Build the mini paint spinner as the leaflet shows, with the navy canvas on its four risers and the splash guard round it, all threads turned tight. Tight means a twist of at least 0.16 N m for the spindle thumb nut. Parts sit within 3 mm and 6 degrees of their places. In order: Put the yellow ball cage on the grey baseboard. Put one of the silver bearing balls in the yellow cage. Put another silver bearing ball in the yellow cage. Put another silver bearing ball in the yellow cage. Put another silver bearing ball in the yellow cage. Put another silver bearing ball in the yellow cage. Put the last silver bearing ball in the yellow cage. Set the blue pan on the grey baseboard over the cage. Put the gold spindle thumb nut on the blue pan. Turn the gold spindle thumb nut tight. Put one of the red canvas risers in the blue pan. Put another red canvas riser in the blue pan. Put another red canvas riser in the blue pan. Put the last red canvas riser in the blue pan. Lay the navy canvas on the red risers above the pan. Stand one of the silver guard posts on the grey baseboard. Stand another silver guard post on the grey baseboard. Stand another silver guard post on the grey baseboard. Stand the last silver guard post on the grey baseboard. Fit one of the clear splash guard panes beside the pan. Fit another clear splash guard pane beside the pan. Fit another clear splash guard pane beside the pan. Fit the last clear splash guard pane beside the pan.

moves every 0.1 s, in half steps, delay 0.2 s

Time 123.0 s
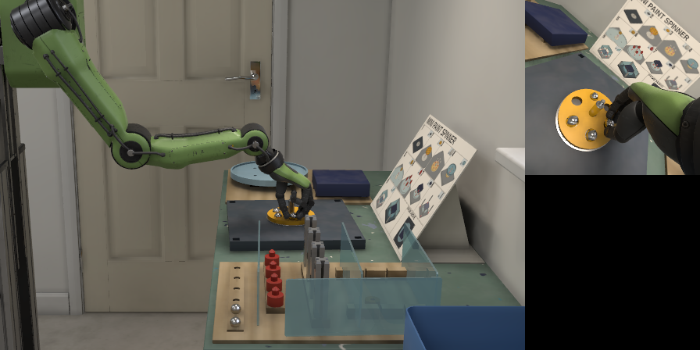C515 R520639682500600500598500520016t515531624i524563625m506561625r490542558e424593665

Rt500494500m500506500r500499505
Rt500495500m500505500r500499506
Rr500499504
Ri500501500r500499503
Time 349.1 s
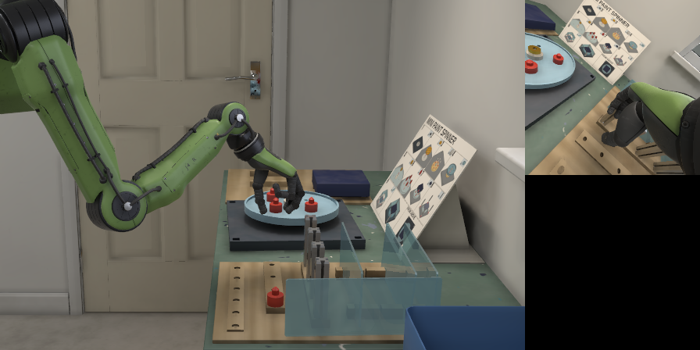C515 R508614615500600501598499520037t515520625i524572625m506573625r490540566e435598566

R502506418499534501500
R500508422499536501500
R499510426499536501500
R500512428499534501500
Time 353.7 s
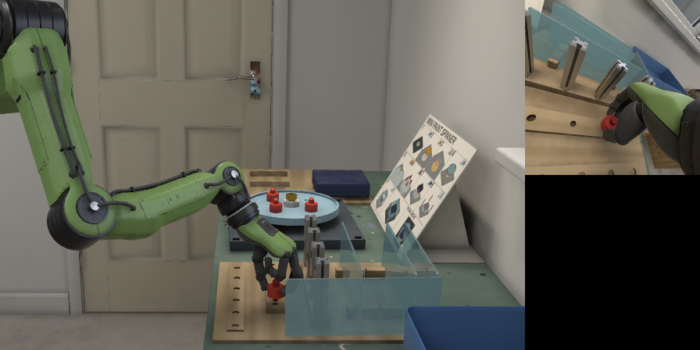C515 R507637571500600500593500464026t515527624i524567625m506568625r490542559e428591529

R500416500500534500500t501508498i500496499r500500499
R500432500499526501500t501509498r500500498
R500454500499518501500
R500476500i499496499r500501498
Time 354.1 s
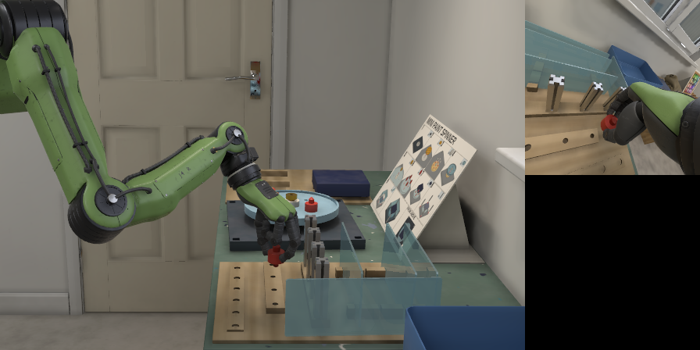C515 R507619571501600500582500443026t515527624i524567625m506568625r490542558e436589531

Rm500495498
hold
hold
B500500502
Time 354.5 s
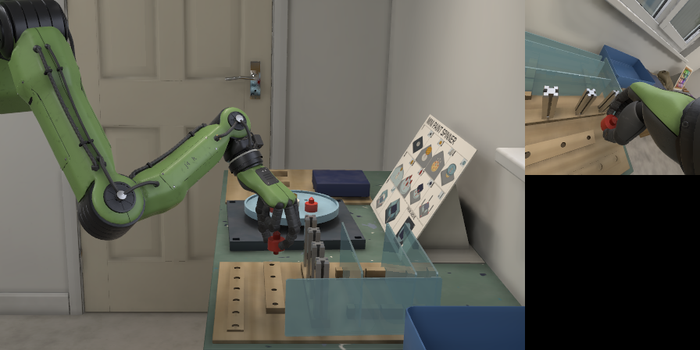C515 R507614571500600500579500438026t515527624i524567625m506568625r490543556e439588533

B500500510
B500500522
B500500535
R500498503 B500500545
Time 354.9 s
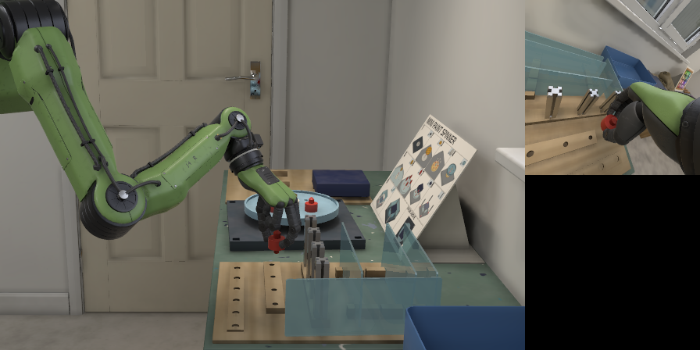C515 R508614573500600500580500440026t515527624i524567625m506568625r490543556e440588534

R500498503 B500500554
R500500503 B500500562
R500500503500500500500 B500500569
B500500574
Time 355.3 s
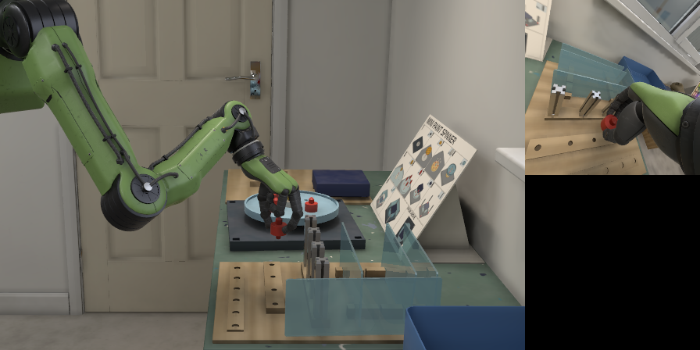C515 R509614594500600500588500452026t515527624i524567625m506568625r490543556e446588545

B500500577
B500500578
B500500578
B500500576
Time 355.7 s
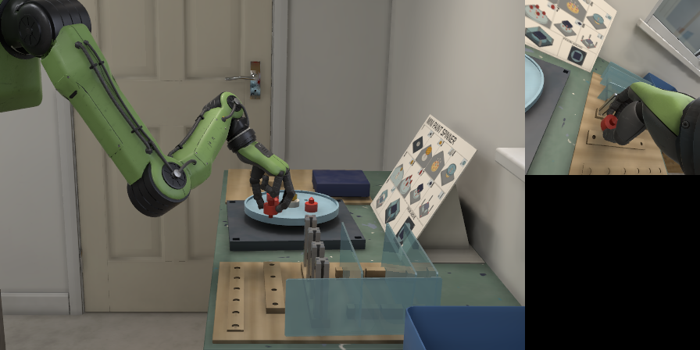C515 R504614627500600500596500473026t515527624i524567625m506568625r490543556e454588565

B500500571
B500500566
B500500559
B500500550
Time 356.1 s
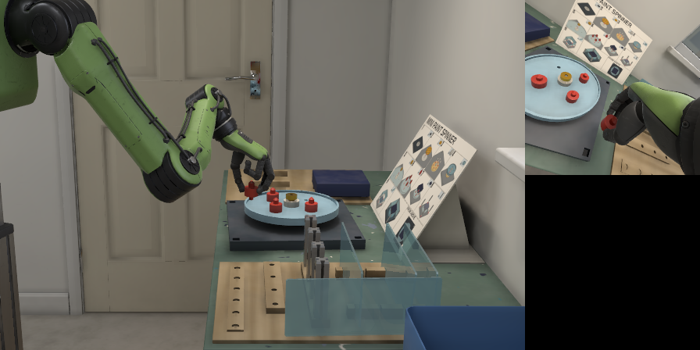C515 R492614658500600500600500495026t515527624i524567625m506568625r490543556e458588586

B500500540
R500500497 B500500529
B500500518
hold
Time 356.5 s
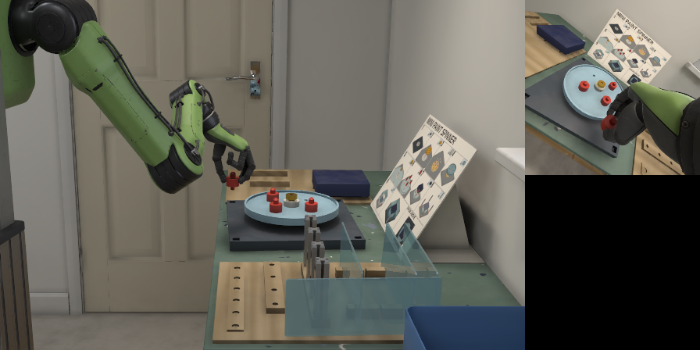C515 R481614676500600500600500509026t515527624i524567625m506568625r490543556e457588601

R500500500
hold
hold
hold
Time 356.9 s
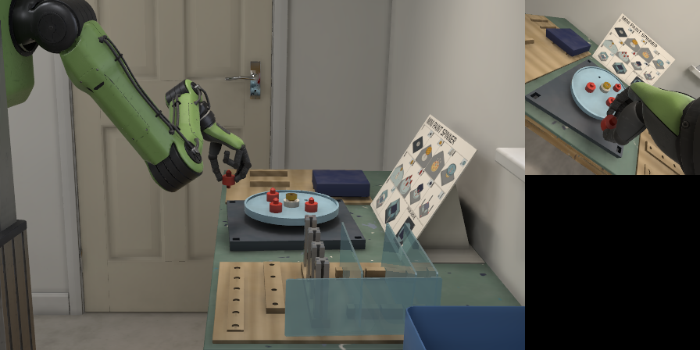C515 R479614678500600500599500511026t515527624i524567625m506568625r490543556e457588604

R516500509500506500500
R539502519500512500500
R560504532500516500500
R577504541500516500500
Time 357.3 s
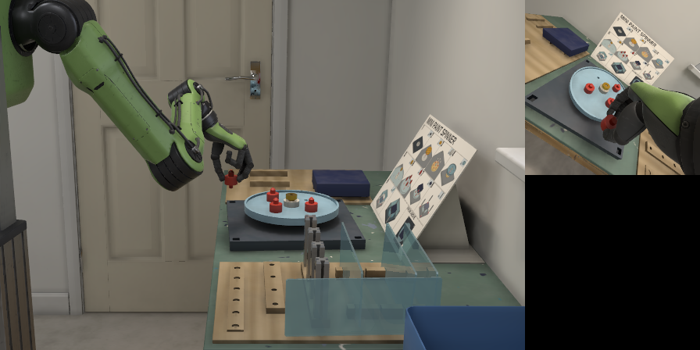C515 R482614679500600500600500508026t515527624i524567625m506568625r490543556e457588605

R588502545500512500500
R591502545501508499500
R594502545501502499500
R592502544501494499500
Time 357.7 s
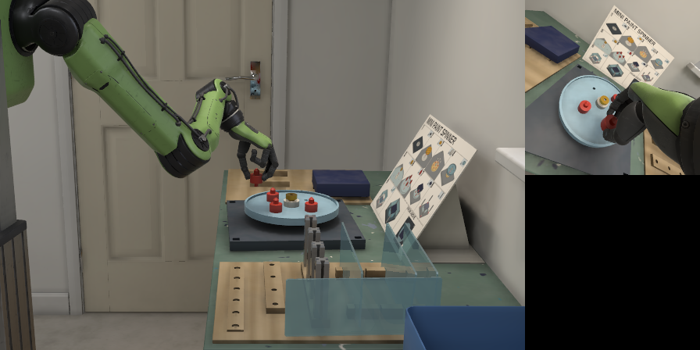C515 R499616688499600499600501498026t515527624i524567625m506568625r490543556e460584616

R587508541501488499500
R579516537501484499500
R568526531501482499500
R555532526501482499500
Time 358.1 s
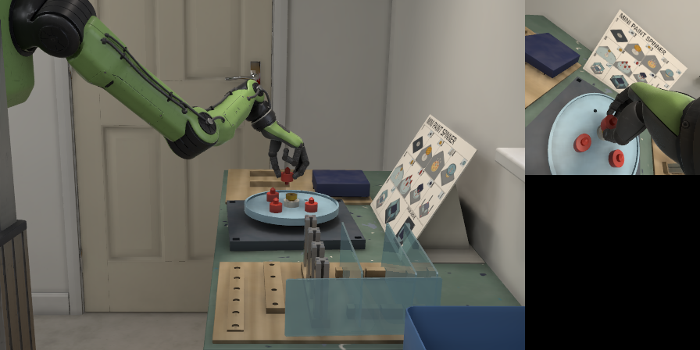C515 R518618698499600499600501502026t515527624i524567625m506568625r490543556e463577628

R540528518501484499500
R523520511501488499500
R511510503
hold
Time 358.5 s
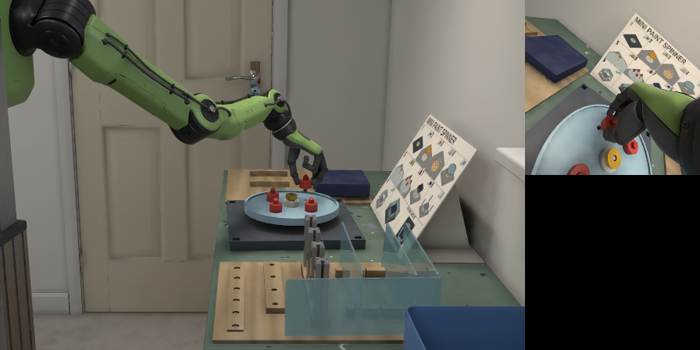C515 R528623703499600499599501513026t515527624i524567625m506568625r490543556e463571637

R501498499501500499500
Rt500508498m500496499
hold
hold
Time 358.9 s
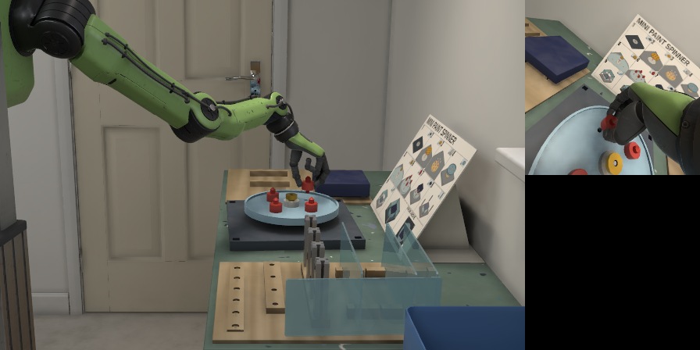C515 R529624703500600500599500515026t515527624i524567625m506568625r490543556e464571637

hold
hold
R497498500
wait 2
R499500501
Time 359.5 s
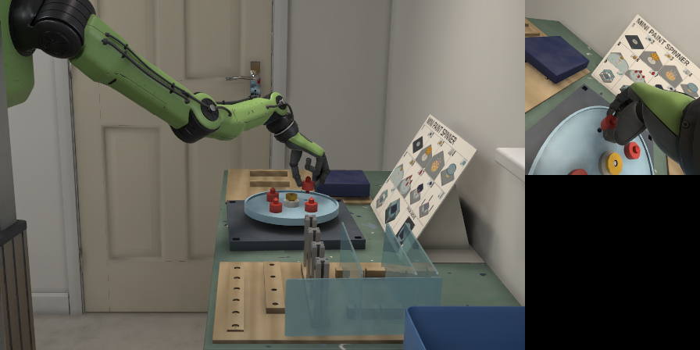C515 R529624703500600500599500515026t515527624i524567625m506568625r490543556e464571637

hold
R499502501
R497514503501498499500
R496526504503496500500
R497528503503496500500
R499524501501496499500
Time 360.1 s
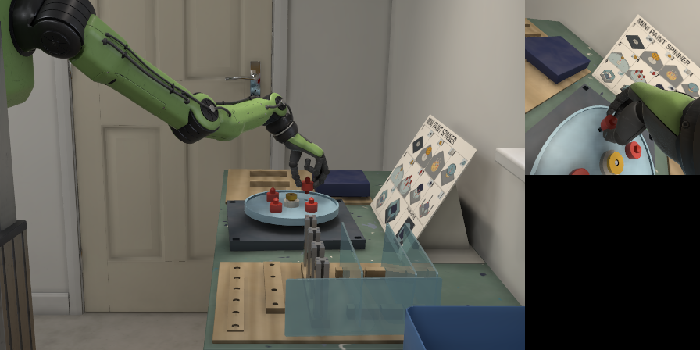C515 R529625704500600500599500516026t515527624i524567625m506568625r490543556e463571637

R499520499500496500500
R497516500500496500500
R499510501
hold
